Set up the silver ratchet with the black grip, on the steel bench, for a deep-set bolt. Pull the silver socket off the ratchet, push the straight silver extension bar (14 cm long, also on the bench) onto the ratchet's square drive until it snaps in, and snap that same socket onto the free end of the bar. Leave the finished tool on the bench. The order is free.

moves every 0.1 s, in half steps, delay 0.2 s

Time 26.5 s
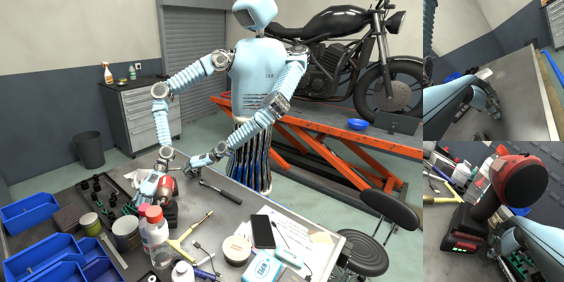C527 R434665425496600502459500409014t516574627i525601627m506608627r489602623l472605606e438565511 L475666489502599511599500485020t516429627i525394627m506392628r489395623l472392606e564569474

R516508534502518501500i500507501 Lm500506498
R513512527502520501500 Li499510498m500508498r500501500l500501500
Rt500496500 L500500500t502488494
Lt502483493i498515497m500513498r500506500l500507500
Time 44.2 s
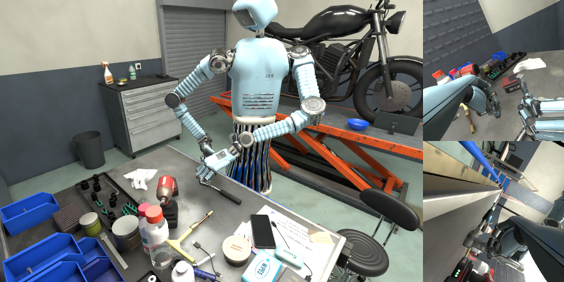C527 R487655476435520427575499434007t514575626i525597627m506599627r489599622l473594606e447582547 L491642456493598519593500536015t516425627i524396627m506393627r489401623l472399606e598567462

Rt503524488i497484494 L492444520494536493500
L492446520495538496500
L490446520495536496500
L488454530494536493500
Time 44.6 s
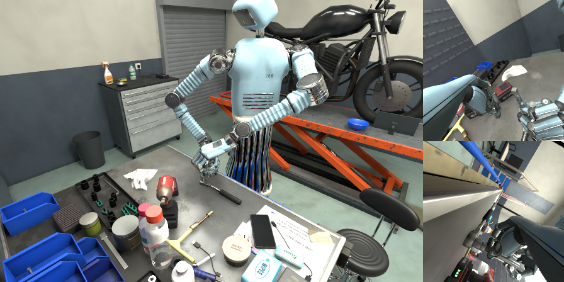C527 R487655476435520427575499434007t514574626i525597627m506598627r489599622l473594606e447582547 L489629461502599515600497506015t516425627i524396627m506393627r489401623l472399606e586540454

L486466540494536493500
L486482542495532496500e426448535
L486494542495526496500e451480526
L490502537497518497500e473496515
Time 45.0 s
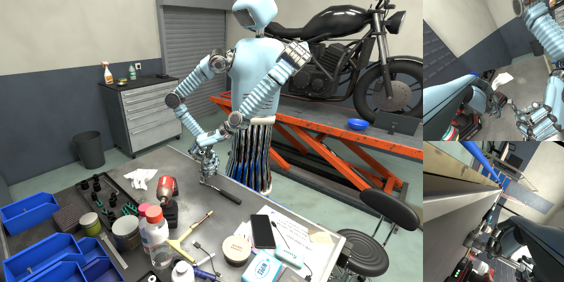C527 R487655476435520427575499434007t514574626i526597627m506598627r489599622l473594606e447582547 L487623467508599510598494484015t516425627i524396627m506393627r489401623l472399606e566519460

L490502530499510497500e489502506
L493502523
L495502517
L498500510
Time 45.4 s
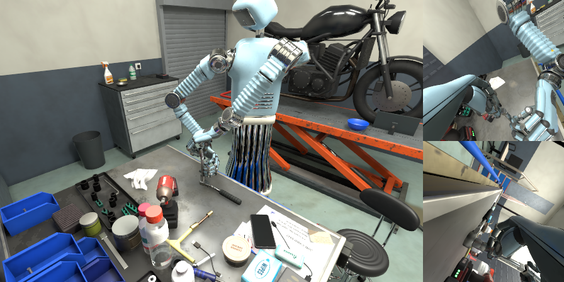C527 R487655476435520427575499434007t514574626i526597627m506598627r489599622l473594606e447582547 L484624475511599507596491475015t516425627i524396627m506393627r489401623l472399606e563519462

Lt502476490
hold
hold
L502502501501498503500
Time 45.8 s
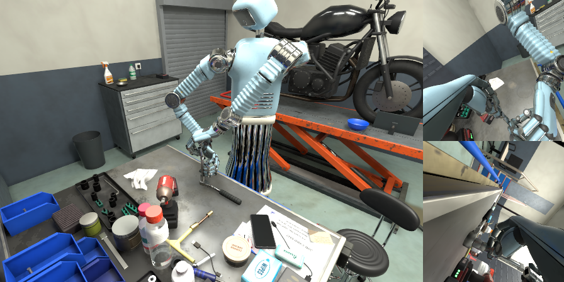C527 R487655476435520427575499434007t514574626i526597627m506598627r489599622l473594606e447582547 L484624475511599507596491475015t515426627i524396627m506393627r489401623l472399606e563520462

L501506503501494503500
L502508501500490504500
L502506501500488504500
L502506501499492502500
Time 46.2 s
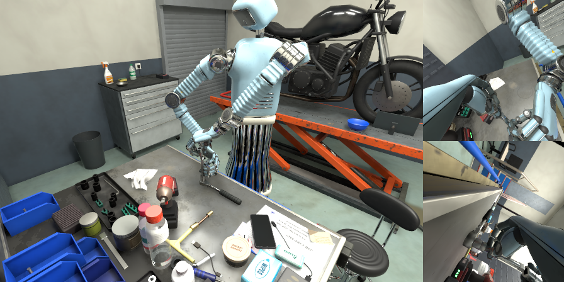C527 R487655476435520427575499434007t514574626i526597627m506598627r489599622l473594606e447582547 L484625476509599508598493479015t515426627i524396627m506393627r489401623l472399606e566523459

L502506501
L500506500
L500506500
L502506501
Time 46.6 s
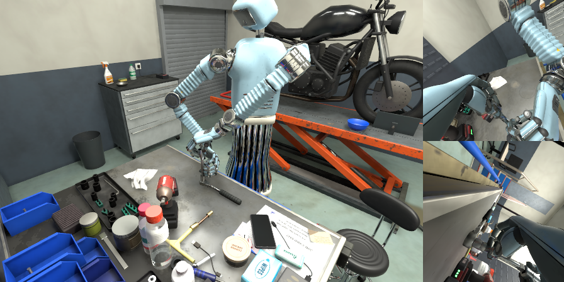C527 R487655476435520427575499434007t514574626i526597627m506598627r489599622l473594606e447582547 L484627476508599508598494483015t515426627i524396627m506393627r489401623l472399606e569527458

R500498500500500500500 L500498500
L500498500
hold
R502500501 L502500501
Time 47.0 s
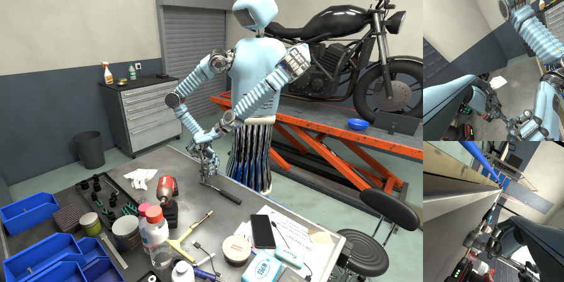C527 R487655476435520426575499434007t514574626i526597627m506598627r489599622l473594606e447582547 L484627476508599508598494483015t515426627i524396627m506393626r489401623l472399606e569527458

hold
hold
L504500500
Rt502524489l501500500 L508500501499498502500
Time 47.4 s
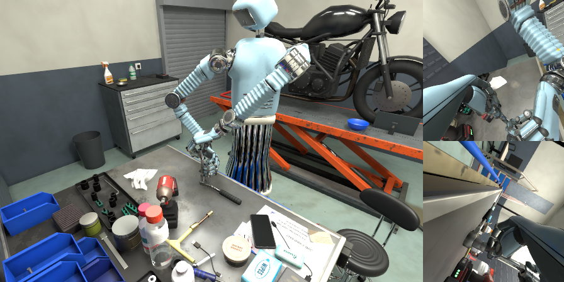C527 R487655476435520427575499434007t514574626i526597627m506598627r489599622l473594606e447582547 L484627476508599508598494483015t515426627i524396627m506393626r489401623l472399606e569527458

L510502502499496504500
L511502500500496506500
L511502500500504511500
L509504499501508513500
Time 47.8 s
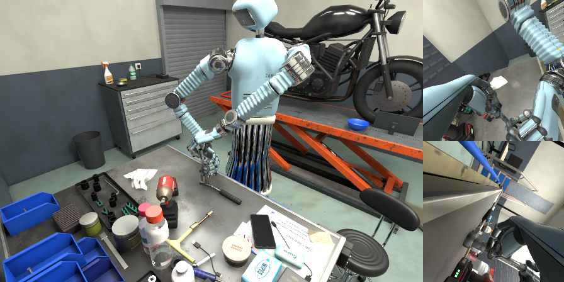C527 R487655476435520426575499434007t514574626i526597627m506598627r489599622l474594606e447582547 L485627476503600508599498484015t515425627i524396627m506392626r489401623l472399606e575531456

L506504502500500515500
L506504502499492514500
Rl499500500 L506506502499496513500
L504508500500506511500
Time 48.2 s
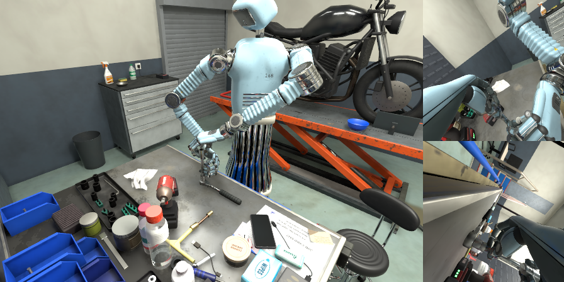C527 R487655476435520427575499434007t514574626i526597627m506598627r489599622l474594606e447582547 L486627476493599507598508485015t515425627i524396627m506392626r489401623l472399606e586542454

L501510498500506506500
L500510500499500502500t505476489m500514496
L502510501
L502510501500498500500
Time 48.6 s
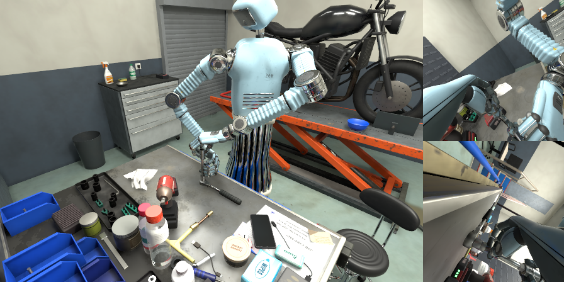C527 R487655476435520427575499434007t514574626i526597627m506598627r489599622l473594606e447582547 L486627476489599507598512483014t515425627i524396627m506392626r489401623l472399606e588545454

hold
hold
L499506502499508497500
L499500502498516495500
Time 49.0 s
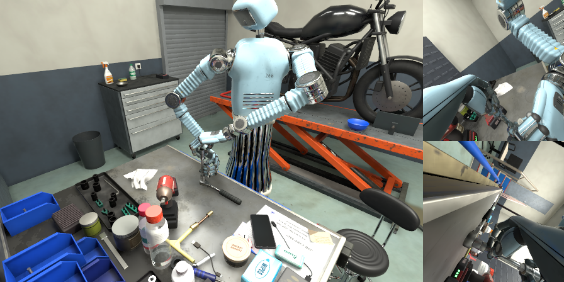C527 R487655476435520427575499434007t514574626i526597627m506598627r489599622l473594606e447582547 L486627476489599507598512482014t515425627i524396627m506392626r489401623l472399606e589546455

L500500500494520498500
L500500500492518503500
L503502499491516501500
L502502501490512494500
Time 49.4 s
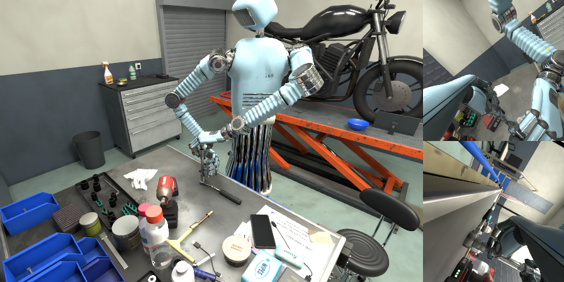C527 R487655476435520427575499434007t514574626i526597627m506598627r489599622l473594606e447582547 L485627476490599504595511470015t516425627i524396627m506393626r489401623l472399606e582538454

L498502499494506487500
L498502499503500486500
L501502498511496489500
L501502496513494494500
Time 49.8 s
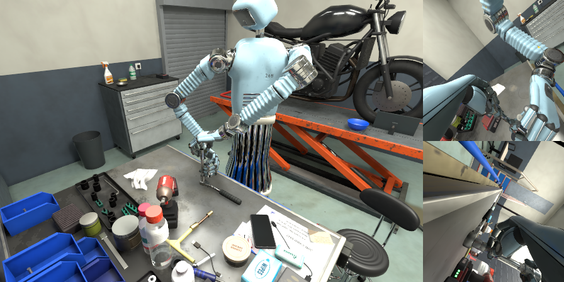C527 R487655476435520427575499434007t514574626i526597627m506598627r489599622l473594606e447582547 L485627476498600503594503465015t516425627i524396627m506393626r489401623l472399606e574531456

L503504497515492500500
L503504499515490506500
L504504501508490512500
L504504501501492513500
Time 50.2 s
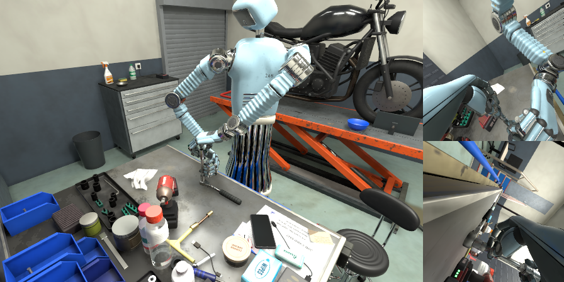C527 R487655476435520427575499434007t514574626i526597627m506598627r489599622l473594606e447582547 L485627476497599512595507471014t516425627i524396627m506393626r489401623l472399606e574532456

L504504501494496510500
L502504501490500504500
L502504501492504499500
L500504500496506494500
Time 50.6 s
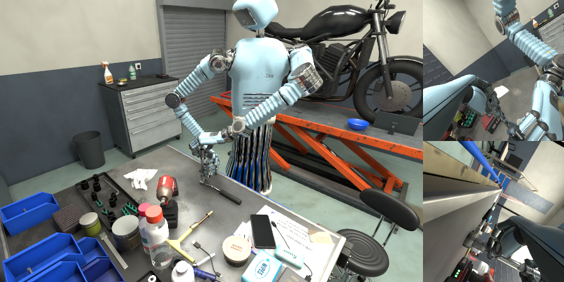C527 R487655476435520427575499434007t514574626i526597627m506598627r489599622l473594606e447582547 L486627476489599508595512473014t516425627i524396627m506393626r489401623l472399606e582539455

L500508500
L500510500499500497500
L503510499
hold
